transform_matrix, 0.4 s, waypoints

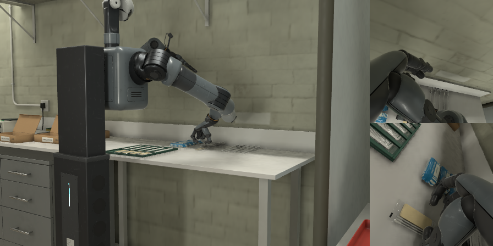R 614 -41 30, 13 4 -99, 6 100 5, 21, tips 17 20 108, 26 72 109, 6 43 75, -13 40 66. L 591 22 418, 7 -86 -51, -90 -28 35, 96, tips 17 13 122, 29 -106 123, 6 -107 125, -18 -107 121. Base. Camera -1078 -1301 308, 77 63 -8, 63 -78 0
right matrix: -0.990 0.057 0.130 0.614 0.063 0.997 0.042 -0.041 -0.127 0.049 -0.991 0.030; gripper: 0.021; thumb: 0.017 0.020 0.108; index: 0.026 0.072 0.109; middle: 0.006 0.043 0.075; ring: -0.013 0.040 0.066
left matrix: 0.439 -0.895 0.074 0.591 -0.427 -0.280 -0.860 0.022 0.790 0.346 -0.505 0.418; gripper: 0.096; thumb: 0.017 0.013 0.122; index: 0.029 -0.106 0.123; middle: 0.006 -0.107 0.125; ring: -0.018 -0.107 0.121
base: 0.000 0.000 0.000

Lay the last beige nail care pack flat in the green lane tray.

right matrix: -0.994 0.102 -0.029 0.609 0.102 0.995 -0.010 -0.044 0.028 -0.013 -1.000 0.001; gripper: 0.022; index: 0.026 0.073 0.109; middle: 0.006 0.044 0.074
left matrix: 0.439 -0.896 0.073 0.592 -0.427 -0.280 -0.860 0.022 0.791 0.346 -0.505 0.418
